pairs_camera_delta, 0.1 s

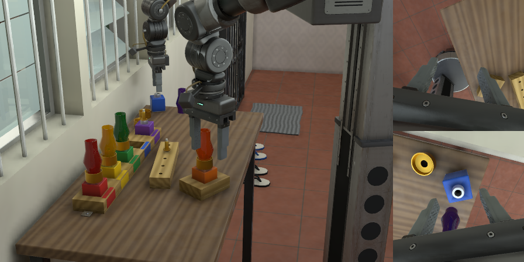R -145 -168 2089, 1 93 37, -23 -35 91, 68. L 27 37 1208, 1 93 37, -70 -25 67, 67. Base. Camera 1511, -1 -93 -37

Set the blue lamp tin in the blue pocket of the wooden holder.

R: position x=-1 y=+7 z=+3 rotation rx=+0.1 ry=+0.1 rz=+0.5 | L: position x=+1 y=+0 z=+0 | base forward=+0 left=+0 turn_left=+0.0
